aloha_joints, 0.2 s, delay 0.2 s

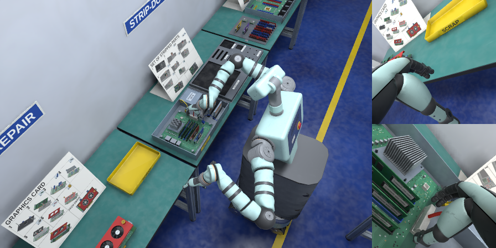R joints 122 32 -100 96 91 -81 124, 562 39 44, 0 0 -100, 100 -4 0, 61, tips 12 3 104, 18 76 105, 4 76 106. L joints -44 68 73 138 101 -97 78, 319 489 112, 0 0 -100, -87 -50 0, 81, tips 13 10 103, 18 -89 104, 3 -90 105. Torso joints 139. Base. Camera -15 1029 1511, 32 -50 -80, -88 -47 -6
[-0.763, 1.187, 1.282, 2.407, 1.763, -1.685, 1.359, 1.00, 0.013, 0.010, 0.103, 0.018, -0.089, 0.104, 0.003, -0.090, 0.105, 2.124, 0.551, -1.746, 1.675, 1.585, -1.418, 2.171, 0.76, 0.012, 0.003, 0.104, 0.018, 0.076, 0.105, 0.004, 0.076, 0.106, 0.139, 0.000, 0.000, 0.000]

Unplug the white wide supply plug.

[-0.763, 1.187, 1.283, 2.407, 1.764, -1.685, 1.358, 1.00, 0.013, 0.010, 0.103, 0.018, -0.089, 0.104, 0.003, -0.090, 0.105, 2.106, 0.542, -1.755, 1.675, 1.556, -1.409, 2.184, 0.76, 0.012, 0.003, 0.104, 0.018, 0.076, 0.105, 0.004, 0.077, 0.106, 0.139, 0.000, 0.000, 0.000]
